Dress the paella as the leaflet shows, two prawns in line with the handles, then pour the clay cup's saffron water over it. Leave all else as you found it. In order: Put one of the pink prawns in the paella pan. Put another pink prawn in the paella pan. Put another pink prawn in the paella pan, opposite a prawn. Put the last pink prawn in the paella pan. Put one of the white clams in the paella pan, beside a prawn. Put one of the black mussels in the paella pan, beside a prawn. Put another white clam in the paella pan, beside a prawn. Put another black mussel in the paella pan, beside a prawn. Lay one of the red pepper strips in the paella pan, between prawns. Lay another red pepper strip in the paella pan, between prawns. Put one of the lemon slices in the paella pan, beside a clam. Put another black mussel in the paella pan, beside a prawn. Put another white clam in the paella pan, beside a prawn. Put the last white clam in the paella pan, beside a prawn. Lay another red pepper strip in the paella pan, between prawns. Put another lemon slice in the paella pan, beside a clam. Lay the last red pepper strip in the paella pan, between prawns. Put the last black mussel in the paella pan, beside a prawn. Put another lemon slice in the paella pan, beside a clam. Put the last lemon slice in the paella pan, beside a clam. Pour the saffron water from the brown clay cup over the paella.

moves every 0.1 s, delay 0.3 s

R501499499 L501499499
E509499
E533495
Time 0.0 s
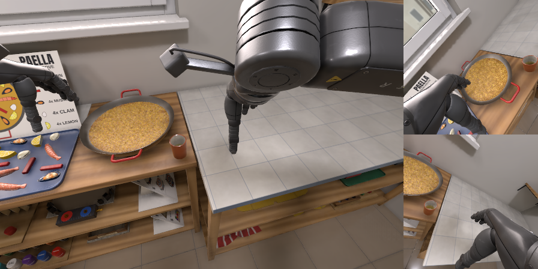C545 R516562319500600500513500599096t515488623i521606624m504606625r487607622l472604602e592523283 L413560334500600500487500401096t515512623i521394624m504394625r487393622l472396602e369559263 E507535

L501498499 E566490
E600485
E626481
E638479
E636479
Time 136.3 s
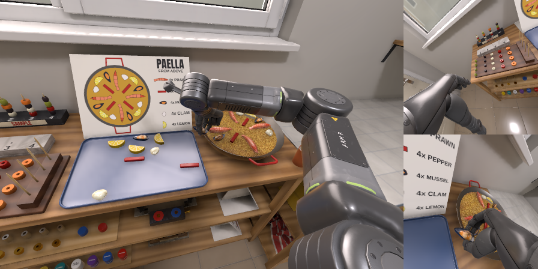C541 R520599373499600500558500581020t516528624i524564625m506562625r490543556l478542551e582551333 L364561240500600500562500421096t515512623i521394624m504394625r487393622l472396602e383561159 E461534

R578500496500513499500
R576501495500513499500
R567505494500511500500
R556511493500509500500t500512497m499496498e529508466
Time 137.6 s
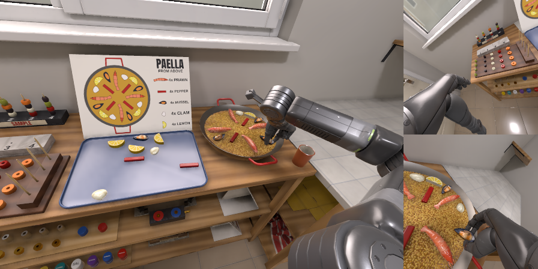C541 R575603369500600500581500559020t515529624i524564625m506563624r490543556l478542551e615558303 L364561240500600500562500421096t515512623i521394624m504394625r487393622l472396602e383561159 E461534

R498500500
hold
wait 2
R499504500500501500500
R498510500500502500500
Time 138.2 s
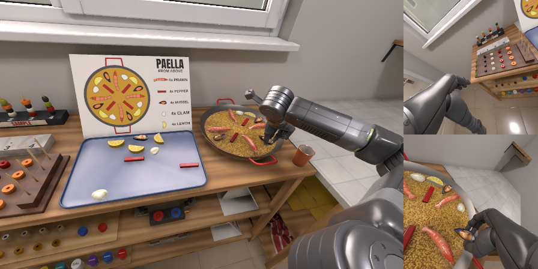C541 R575603369500600500581500559020t515529624i524564625m506563624r490543556l478542551e615558304 L364561240500600500562500421096t515512623i521394624m504394625r487393622l472396602e383561159 E461534

R498515500
R499516500
R500512500
R500508500t502508498i499494498m500497499
Rt501503500i500498500m500499500
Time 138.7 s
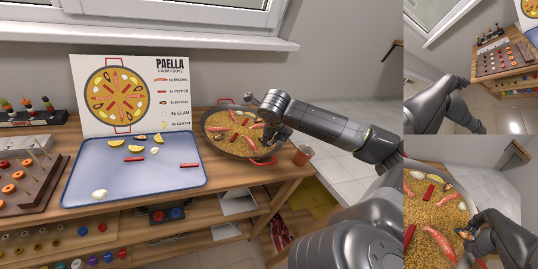C541 R574607369500600500582500558020t515529624i524564625m506563624r490543556l478542551e615558304 L364561240500600500562500421096t515512623i521394624m504394625r487393622l472396602e383561159 E461534

R500502499t500499500i500501500m500501500
Rt500499500i500501500m500501500
Rt500499500i500502500m500502500
R500499500t500498500i500503500m500503500
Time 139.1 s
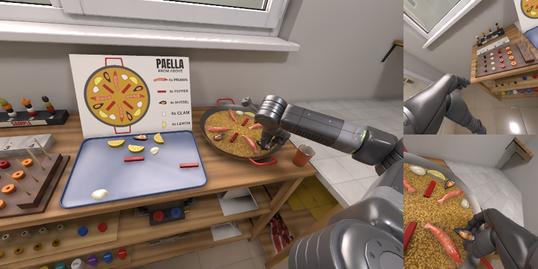C541 R574611370500600500582500558021t515528624i524564625m506563625r490543556l478542551e614558304 L364561240500600500562500421096t515512623i521394624m504394625r487393622l472396602e383561159 E461534

Rt500497500i500503500m500504500
Ri500504500m500504500r500500501l500500501
Rr500500503
Rm500502500r500499503l501498505
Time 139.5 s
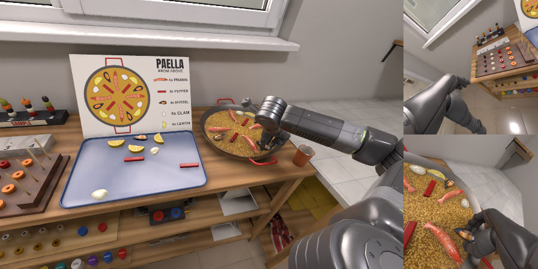C541 R574611369500600500582500558026t515526624i524567625m506566625r490543556l478542551e615558304 L364561240500600500562500421096t515512623i521394624m504394625r487393622l472396602e383561159 E461534

R500495500m501501500r500498507l500499503
R500488500m501501500l500499502
R497478499r500500504l501498503
R493469497500499500500r500500502
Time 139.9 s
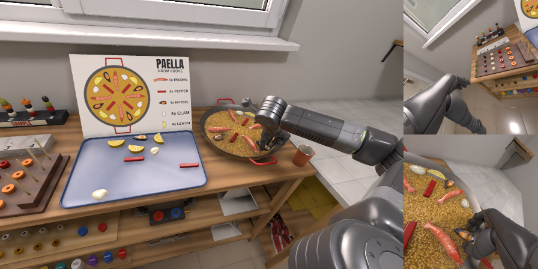C541 R574611369500600500582500558032t515524624i524570625m506570625r490542559l478540554e614558304 L364561240500600500562500421096t515512623i521394624m504394625r487393622l472396602e383561159 E461534

R483470493500496500500t500494500i499505500m500505500r500500502l501500503
R471480487500492500500l500500501
R455490481500488500500l500500501
R442496476500484500500l500500501
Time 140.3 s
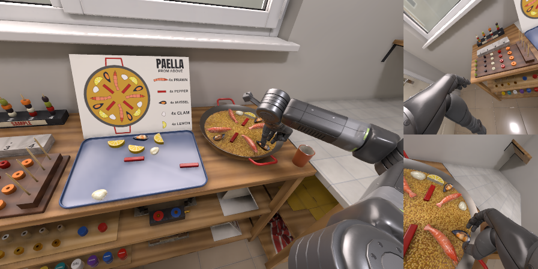C541 R573602369500600500581500558032t515523624i524571625m507571625r490541565l479538558e614557305 L364561240500600500562500421096t515512623i521394624m504394625r487393622l472396602e383561159 E461534

R432499473500482500500
R428500471500480500500
R427500470500480500500e460489539
R428499470499480500500
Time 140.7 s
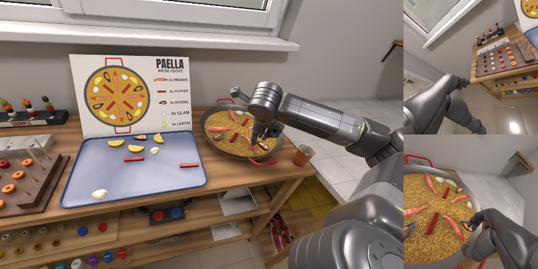C541 R555598362500600501570500571043t514518624i523575626m507575625r490541566l479539559e608556313 L364561240500600500562500421096t515512623i521394624m504394625r487393622l472396602e383561159 E461534

R427498470499480500500
R428499470499481500500
R427500469500480501500e433483530
R428500470500480501500e433473523
